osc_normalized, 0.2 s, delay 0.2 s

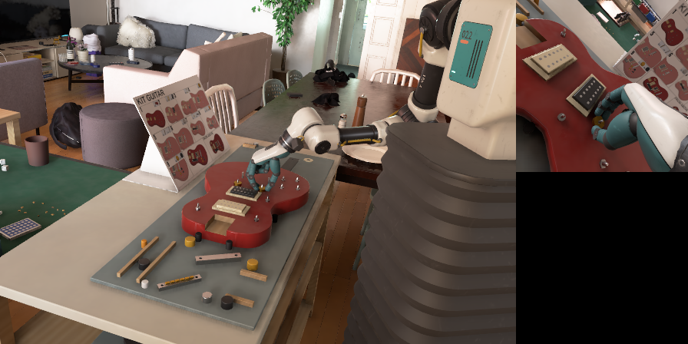R 340 -376 65, 0 0 -100, 95 -33 0, 17, tips 16 31 123, 23 63 125, 6 63 124, -10 40 63, -21 39 57. Base. Camera 611 739 604, -20 -90 -40, -98 18 9

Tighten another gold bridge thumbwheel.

[0.001, 0.002, -0.003, -0.005, 0.004, -0.332, 1.00, -0.001, 0.007, 0.000, -0.002, -0.006, -0.001, 0.000, 0.000, 0.000, 0.000, 0.000, -0.009, -0.004, 0.000, -0.008, 0.000, 0.000, 0.000]
